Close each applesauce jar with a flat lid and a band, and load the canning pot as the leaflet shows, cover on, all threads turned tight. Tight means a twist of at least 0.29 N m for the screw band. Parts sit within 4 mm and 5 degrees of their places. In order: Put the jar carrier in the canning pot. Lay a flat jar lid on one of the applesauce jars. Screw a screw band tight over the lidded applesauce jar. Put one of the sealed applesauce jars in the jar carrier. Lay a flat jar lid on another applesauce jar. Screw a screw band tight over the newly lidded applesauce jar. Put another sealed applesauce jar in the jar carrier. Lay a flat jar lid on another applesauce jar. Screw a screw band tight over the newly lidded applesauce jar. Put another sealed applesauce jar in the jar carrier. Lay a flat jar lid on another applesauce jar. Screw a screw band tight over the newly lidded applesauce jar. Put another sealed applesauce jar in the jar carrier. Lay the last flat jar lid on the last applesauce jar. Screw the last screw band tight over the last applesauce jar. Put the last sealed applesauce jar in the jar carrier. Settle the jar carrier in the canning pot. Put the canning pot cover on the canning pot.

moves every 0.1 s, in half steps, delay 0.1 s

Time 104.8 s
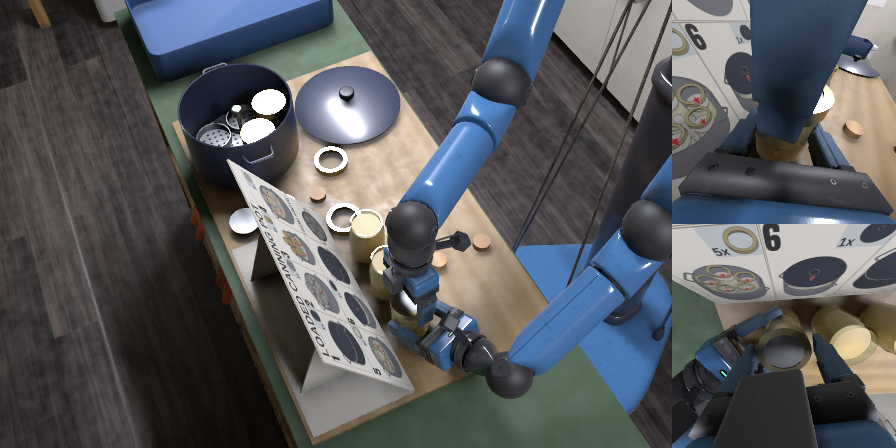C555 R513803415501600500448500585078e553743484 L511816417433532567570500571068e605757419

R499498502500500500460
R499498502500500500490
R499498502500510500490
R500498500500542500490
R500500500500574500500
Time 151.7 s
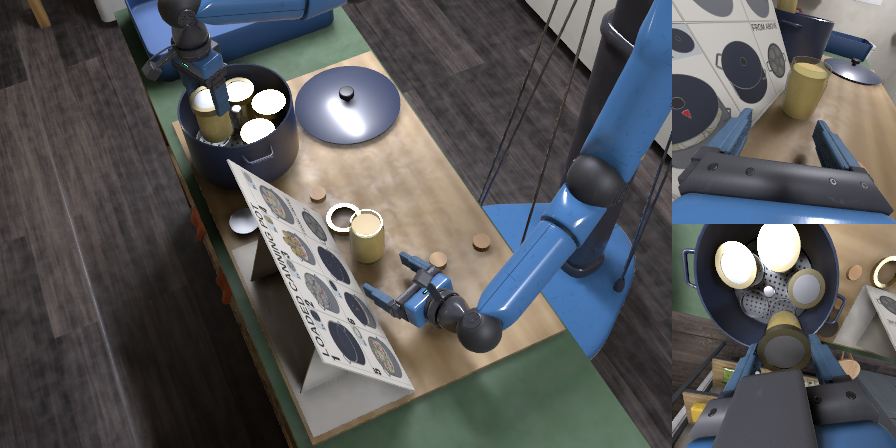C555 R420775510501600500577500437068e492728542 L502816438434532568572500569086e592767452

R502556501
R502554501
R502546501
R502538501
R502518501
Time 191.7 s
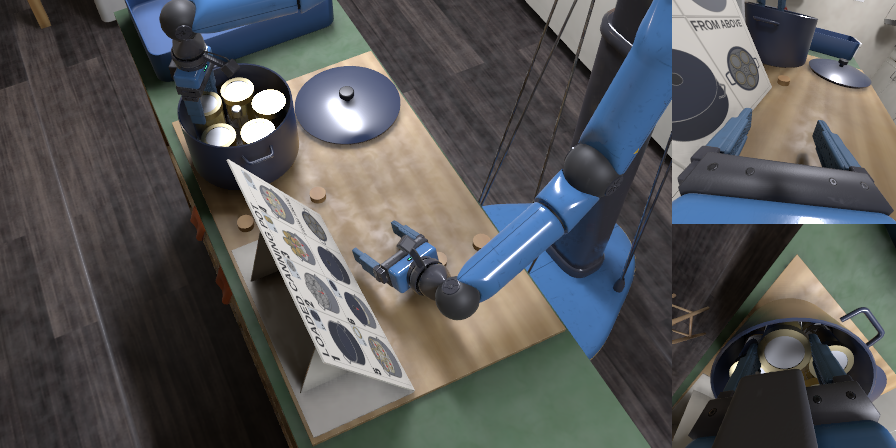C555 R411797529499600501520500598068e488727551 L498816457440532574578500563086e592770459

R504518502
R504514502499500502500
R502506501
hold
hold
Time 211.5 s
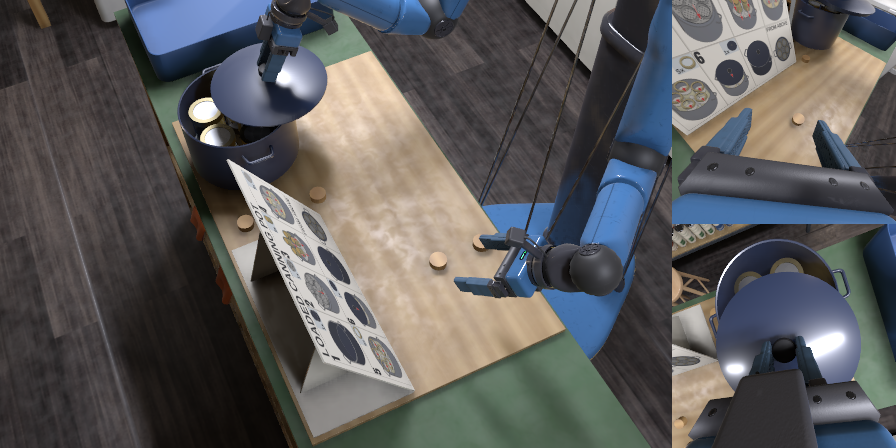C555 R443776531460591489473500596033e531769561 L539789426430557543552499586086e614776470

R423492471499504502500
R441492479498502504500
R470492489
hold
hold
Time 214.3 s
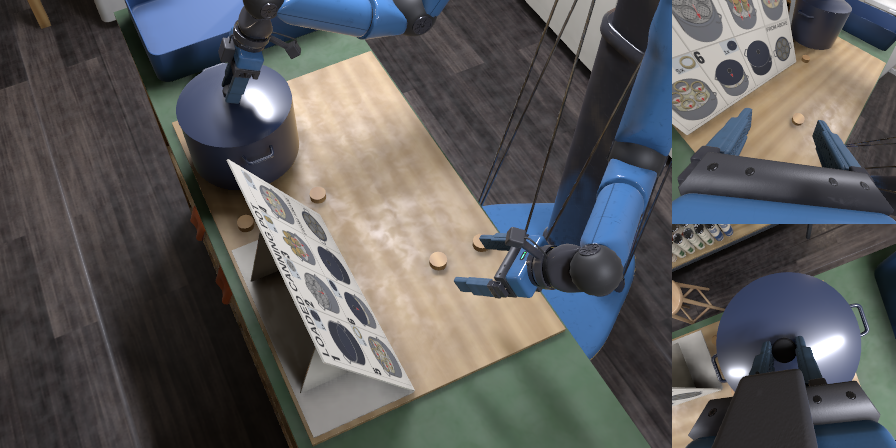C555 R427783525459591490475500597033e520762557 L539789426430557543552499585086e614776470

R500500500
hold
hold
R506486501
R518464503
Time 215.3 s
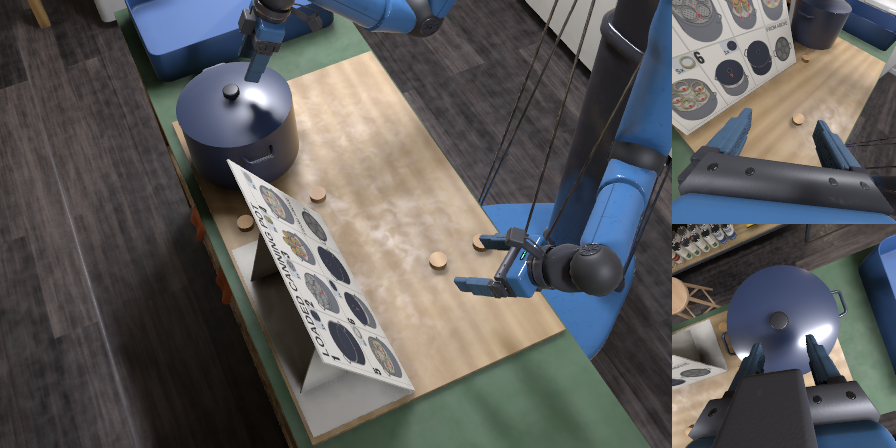C555 R440769530456589489475500597060e524765558 L539789426430557543552499585086e614776470

R549478528498500504500
R530486517
R512496507
R502500501
hold
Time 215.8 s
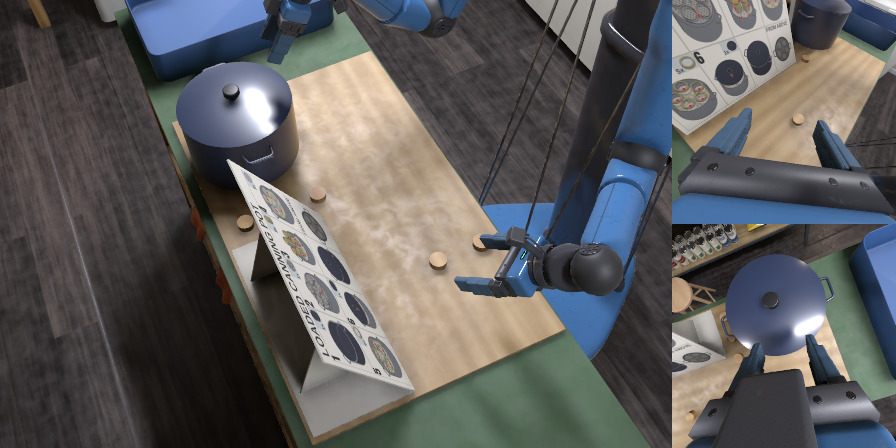C555 R449765535454588488475501597060e530768562 L539789426430557543552499585086e614776470

hold
hold
hold
hold
hold
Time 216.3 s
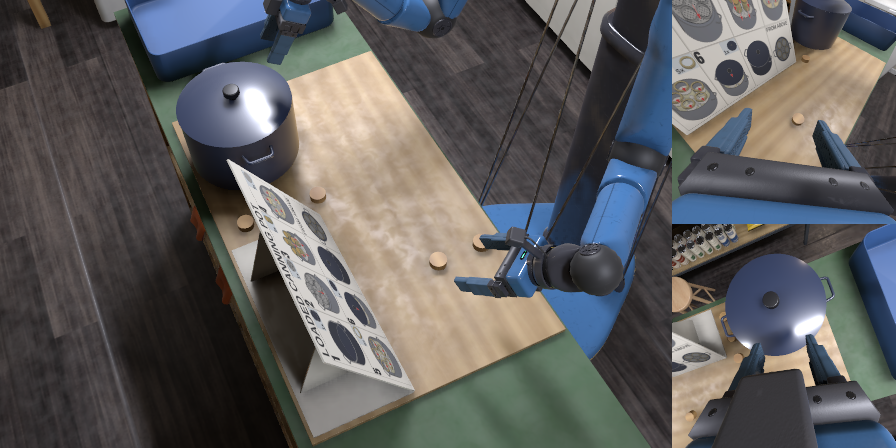C555 R449765535454588488475501597060e530768562 L539789426430557543552499585086e614776470

hold
hold
hold
hold
hold
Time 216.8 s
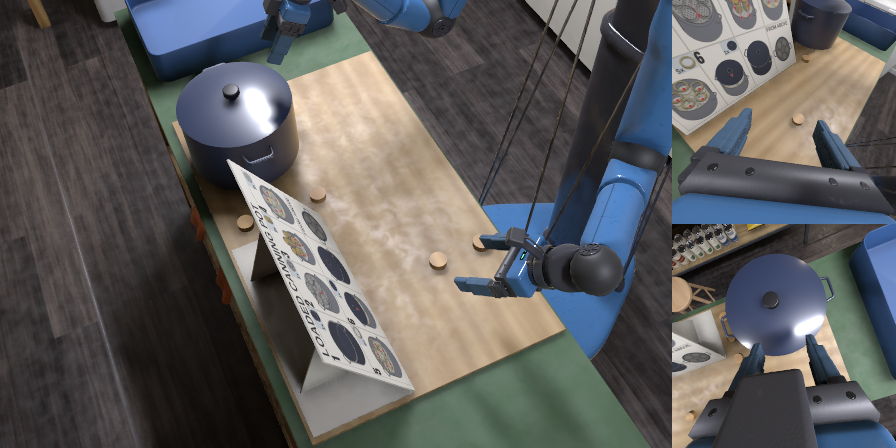C555 R449765535455588488475501597060e530768562 L539789426430557543552499585086e614776470

hold
hold
hold
hold
hold
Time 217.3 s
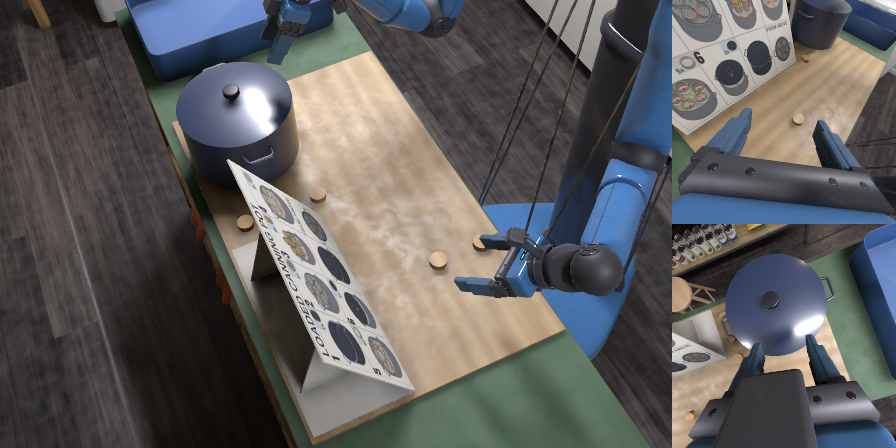C555 R449765535454588488475501597060e530768562 L539789426430557543552499585086e614776470

done
